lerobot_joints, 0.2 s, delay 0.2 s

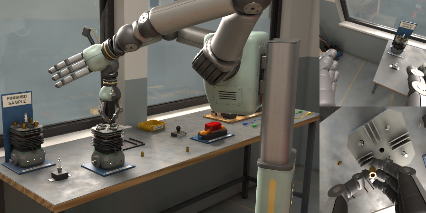R joints 106 10 -115 77 -72 19 116, 601 -63 203, 1 0 -100, 75 66 0, 9, tips 0 -14 145, 23 8 145, 0 13 147, -23 6 145. L joints 42 139 -42 141 -12 0 -146, 470 420 470, 86 -7 -50, -8 -100 0, 126, tips 0 76 145, 23 -74 147, 0 -74 147, -23 -74 147. Torso joints 766. Base. Camera -253 1536 661, 36 -91 -22, -93 -37 1
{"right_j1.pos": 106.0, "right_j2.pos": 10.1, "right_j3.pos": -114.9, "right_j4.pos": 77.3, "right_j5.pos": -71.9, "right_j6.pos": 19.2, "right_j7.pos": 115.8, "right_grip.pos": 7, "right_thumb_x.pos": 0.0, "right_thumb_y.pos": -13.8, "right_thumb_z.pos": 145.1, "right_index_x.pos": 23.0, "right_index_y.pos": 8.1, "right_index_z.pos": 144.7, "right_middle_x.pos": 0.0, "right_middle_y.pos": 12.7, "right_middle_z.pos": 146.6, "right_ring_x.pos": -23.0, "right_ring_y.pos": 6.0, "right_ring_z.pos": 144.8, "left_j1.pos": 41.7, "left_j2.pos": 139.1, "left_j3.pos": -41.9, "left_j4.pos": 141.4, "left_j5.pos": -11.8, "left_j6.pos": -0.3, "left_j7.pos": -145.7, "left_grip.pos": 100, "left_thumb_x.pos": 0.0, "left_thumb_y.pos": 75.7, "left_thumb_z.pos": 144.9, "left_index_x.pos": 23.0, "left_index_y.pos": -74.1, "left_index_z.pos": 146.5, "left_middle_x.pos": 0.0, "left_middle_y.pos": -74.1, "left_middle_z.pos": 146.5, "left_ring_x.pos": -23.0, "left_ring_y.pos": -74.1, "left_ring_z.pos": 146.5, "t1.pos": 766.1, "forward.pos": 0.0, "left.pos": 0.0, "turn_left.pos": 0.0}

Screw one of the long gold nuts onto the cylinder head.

{"right_j1.pos": 105.0, "right_j2.pos": 10.2, "right_j3.pos": -113.4, "right_j4.pos": 76.2, "right_j5.pos": -73.1, "right_j6.pos": 18.4, "right_j7.pos": 142.1, "right_grip.pos": 8, "right_thumb_x.pos": 0.0, "right_thumb_y.pos": -14.6, "right_thumb_z.pos": 145.0, "right_index_x.pos": 23.0, "right_index_y.pos": 9.1, "right_index_z.pos": 144.7, "right_middle_x.pos": 0.0, "right_middle_y.pos": 13.8, "right_middle_z.pos": 146.6, "right_ring_x.pos": -23.0, "right_ring_y.pos": 6.7, "right_ring_z.pos": 144.8, "left_j1.pos": 41.7, "left_j2.pos": 139.0, "left_j3.pos": -42.1, "left_j4.pos": 141.5, "left_j5.pos": -11.7, "left_j6.pos": -0.4, "left_j7.pos": -145.9, "left_grip.pos": 100, "left_thumb_x.pos": 0.0, "left_thumb_y.pos": 75.8, "left_thumb_z.pos": 144.9, "left_index_x.pos": 23.0, "left_index_y.pos": -74.1, "left_index_z.pos": 146.5, "left_middle_x.pos": 0.0, "left_middle_y.pos": -74.1, "left_middle_z.pos": 146.5, "left_ring_x.pos": -23.0, "left_ring_y.pos": -74.1, "left_ring_z.pos": 146.5, "t1.pos": 767.2, "forward.pos": 0.1, "left.pos": 0.1, "turn_left.pos": 0.0}
